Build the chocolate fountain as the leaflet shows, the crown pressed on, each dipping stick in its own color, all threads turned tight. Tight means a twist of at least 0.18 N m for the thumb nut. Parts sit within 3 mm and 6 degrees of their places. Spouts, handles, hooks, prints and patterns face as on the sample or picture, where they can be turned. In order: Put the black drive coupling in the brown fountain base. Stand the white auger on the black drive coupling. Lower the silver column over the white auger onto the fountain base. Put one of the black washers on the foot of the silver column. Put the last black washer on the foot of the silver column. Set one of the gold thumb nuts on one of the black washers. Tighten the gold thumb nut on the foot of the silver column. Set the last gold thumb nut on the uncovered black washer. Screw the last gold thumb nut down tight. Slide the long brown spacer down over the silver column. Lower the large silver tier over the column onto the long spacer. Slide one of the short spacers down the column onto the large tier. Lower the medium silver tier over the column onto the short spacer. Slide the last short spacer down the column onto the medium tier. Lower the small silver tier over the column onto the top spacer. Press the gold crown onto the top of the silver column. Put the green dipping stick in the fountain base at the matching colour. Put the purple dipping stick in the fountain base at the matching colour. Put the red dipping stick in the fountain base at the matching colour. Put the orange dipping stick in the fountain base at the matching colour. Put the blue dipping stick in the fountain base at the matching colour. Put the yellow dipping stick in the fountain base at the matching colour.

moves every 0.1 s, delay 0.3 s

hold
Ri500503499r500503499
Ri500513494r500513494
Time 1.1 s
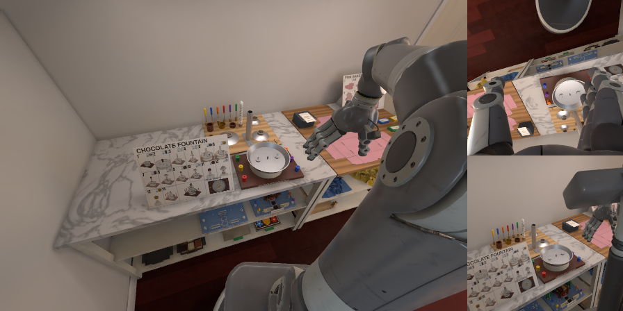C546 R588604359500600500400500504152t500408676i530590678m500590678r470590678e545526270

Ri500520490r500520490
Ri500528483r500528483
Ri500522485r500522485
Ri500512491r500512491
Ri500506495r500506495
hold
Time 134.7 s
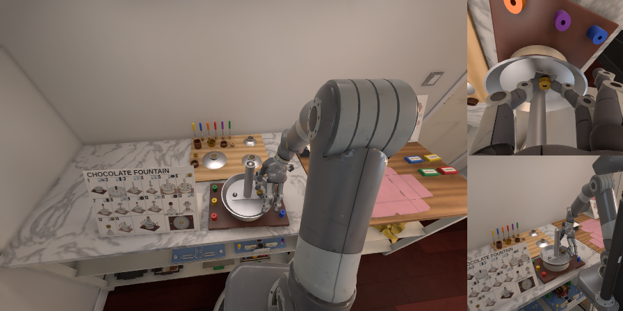C546 R530668359465593485530496405019t500477675i530597676m500520677r470595676e540535301

Rt500509497m500487495
Rt500499500m500501500
Rt500498500m500502500
Rt500497500m500502500
R499499499t500497500m500503500
R500497500t500495500i500514492m500506500r500513493
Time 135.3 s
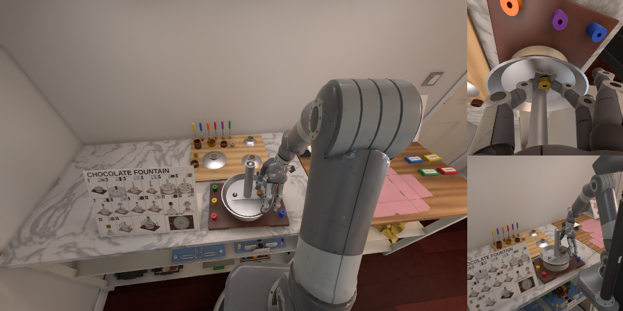C546 R530667360465593486527496404022t500475676i530597676m500521677r470595676e540534300

R503493501i500517490r500520489
R505487502t500498500i500516490
R507481503i500513490r500517489
R508473506501498500500i500511491r500511492
R507466510503495500500i500509492r500508493
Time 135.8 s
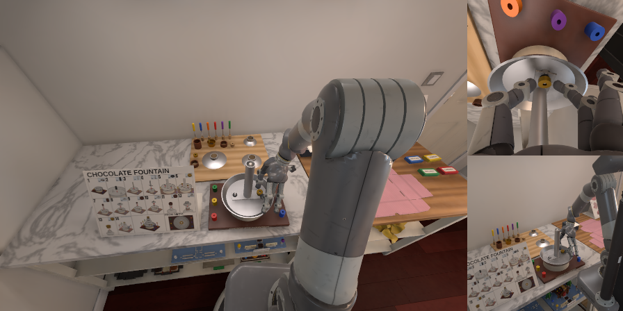C546 R531666360465593487526496403034t500470676i530607670m500527678r470605670e540534299

R499467516505490500500
R489471522508484500500r500504496
R478479528511478499500i500502499r500505496
R471486531513473499500
R467494531516467498500
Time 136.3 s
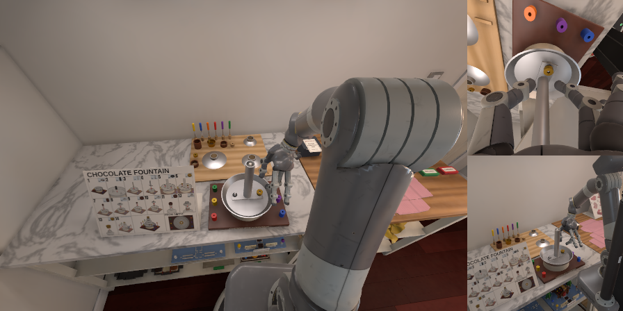C546 R533650365466593488533500406036t500469676i530623658m500529678r470620661e540531292

R465499530518462497500
R466501527518460495500
R467503524517459494500
R469505523516459494500
R470506522515459493500
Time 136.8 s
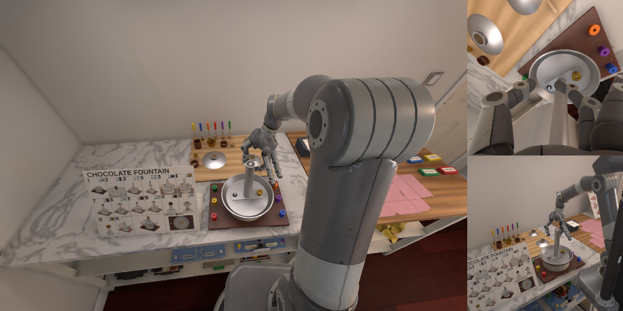C546 R518644381474596496579519442036t500469676i530625657m500529678r470625657e537532295

R471506521515458491500
R472506520514458490500
R472508519512459489500
R472509519511459488500
R472509519511458487500
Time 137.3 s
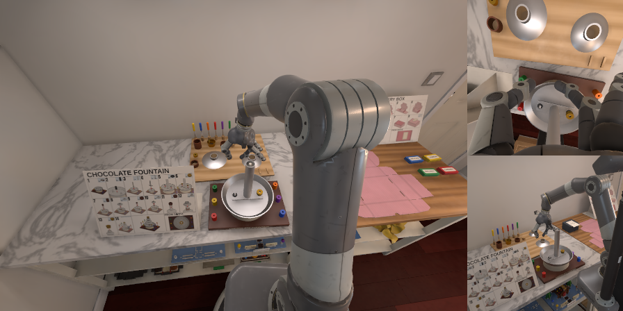C546 R501646394486599509596512524036t500469676i530625657m500529678r470625657e532535302

R473509519510459486500
R473509519508459484500
R472510520507459483500
R470511520506460482500e483517518
R470511520506460481500
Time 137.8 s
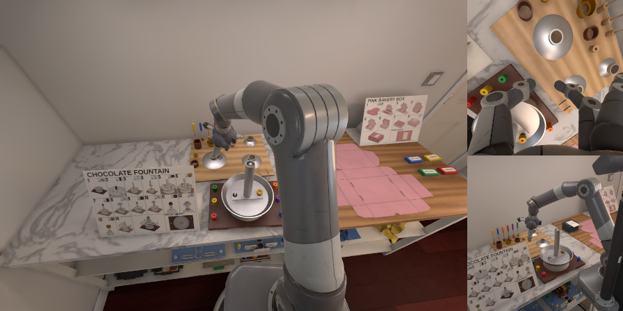C546 R485651406497598522547482586036t500469676i530625657m500529678r470625657e525541310

R469513521505460481500
R467515522503461480500
R465516523502463479500
R465518524502466480500
R466519523501471482500
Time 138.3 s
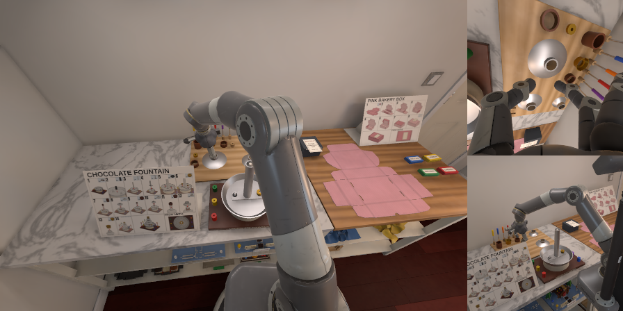C546 R469657418509593535464471588036t500469676i530625657m500529678r470625657e514551320

R468519522501477485500
R472520520501484489500
R477520517501489493500
R483518512501494496500
R490515508501497498500
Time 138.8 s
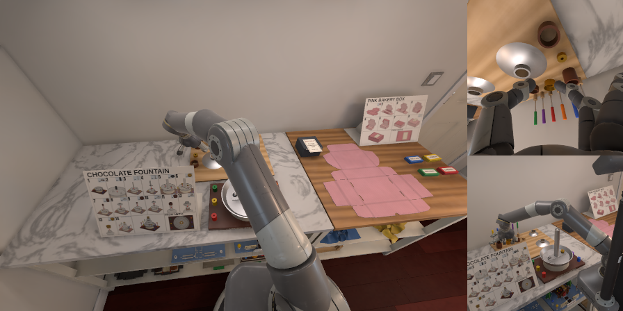C546 R450667431518588543413493549036t500469676i530625657m500529678r470625657e497571330

R494512504
R499510502
R500507500
R500505500
hold
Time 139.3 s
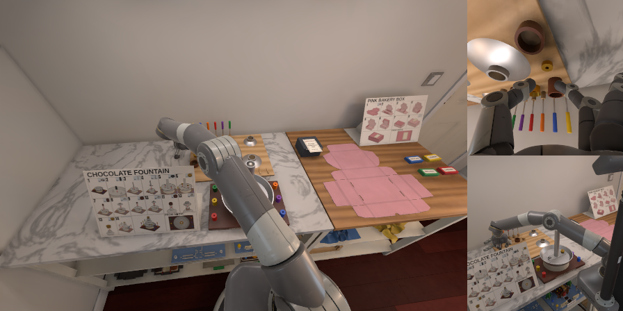C546 R441676437520587546408501538036t500469676i530625657m500529678r470625657e489587333

hold
hold
hold
hold
hold
R500504500t500502500i500499500m500498500r500499500
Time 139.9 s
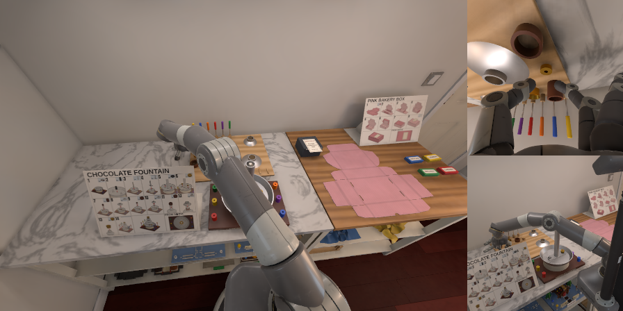C546 R441678437520586546408500539036t500469676i530625657m500529678r470625657e489588334

R500508500t500506498i500497502m500492498r500497502
R499512500500500501500t500501500i500501499m500500501r500501499
R499514500t500499501i500503497m500502501r500502499
R500513500t500497501i500503497
R500509500i500505496
R500506500
R500505500i500505496
